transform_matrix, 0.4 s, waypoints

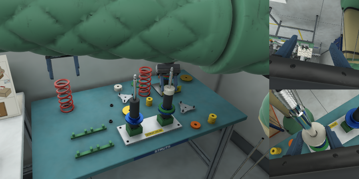R 562 192 224, -68 18 -71, 26 97 0, 52. L 542 643 387, -71 0 -70, 0 -100 0, 80. Camera -136 605 744, 79 -27 -55, -31 -95 2
right matrix: -0.684 0.256 -0.683 0.562 0.181 0.967 0.181 0.192 0.707 0.000 -0.707 0.224; gripper: 0.052
left matrix: 0.704 -0.003 -0.710 0.542 -0.003 -1.000 0.001 0.643 -0.710 0.002 -0.704 0.387; gripper: 0.080

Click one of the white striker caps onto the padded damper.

right matrix: -0.688 0.254 -0.680 0.562 0.181 0.967 0.178 0.192 0.703 0.000 -0.711 0.208; gripper: 0.042
left matrix: 0.700 -0.003 -0.714 0.542 -0.005 -1.000 -0.001 0.643 -0.714 0.004 -0.700 0.387
